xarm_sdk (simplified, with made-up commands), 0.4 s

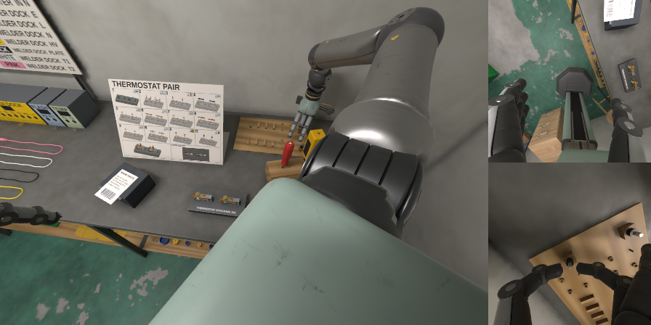R 302 -748 45, 0 4 -100, -12 99 4, 18, tips 0 -19 129, 23 102 129, 0 17 131, -23 103 129. L 398 101 361, 0 0 -100, 0 -100 0, 126, tips 0 76 145, 23 -74 147, 0 -74 147, -23 -74 147. Base. Head -52 52. Camera 100 -63 639, 38 -48 -79, -79 -62 0
right.set_servo_cartesian([302.1, -747.9, 45.1, 177.8, 0.4, -173.0])
right.set_gripper_position(123)
right.move_thumb(0.0, -18.8, 129.3)
right.move_index(23.0, 102.5, 129.0)
right.move_middle(0.0, 17.1, 130.8)
right.move_ring(-23.0, 102.5, 129.0)
left.set_servo_cartesian([397.9, 101.4, 360.6, -179.9, 0.2, 0.0])
left.set_gripper_position(850)
left.move_thumb(0.0, 75.7, 144.9)
left.move_index(23.0, -74.0, 146.6)
left.move_middle(0.0, -74.0, 146.6)
left.move_ring(-23.0, -74.0, 146.6)
base.move(0.0, 0.0, 0.0)
head.move(-52.0, 52.1)

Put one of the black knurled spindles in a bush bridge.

right.set_servo_cartesian([303.3, -748.0, 42.5, 178.1, 0.4, -173.0])
right.set_gripper_position(121)
right.move_thumb(0.0, -18.7, 129.3)
right.move_index(23.0, 102.0, 129.6)
right.move_middle(0.0, 17.0, 130.9)
right.move_ring(-23.0, 101.9, 129.6)
left.set_servo_cartesian([397.8, 102.0, 360.7, -180.0, 0.1, 0.0])
base.move(0.2, 0.2, 0.0)
